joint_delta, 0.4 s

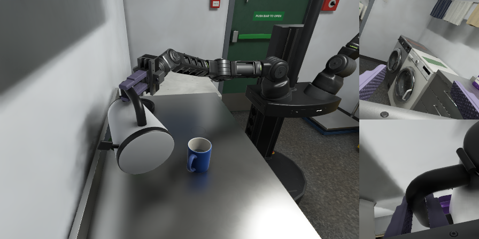R joints 89 70 120 43 -73 29 50, 503 -909 294, 85 -52 -5, -8 -2 -100, 23. L joints 9 1 -20 142 109 60 35, 521 212 183, 86 -50 -7, -46 -84 28, 110. Torso joints 542. Camera 998 -844 513, -83 13 -53, 15 99 1

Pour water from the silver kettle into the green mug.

R502506509503508494497477 L501501499500499501500500
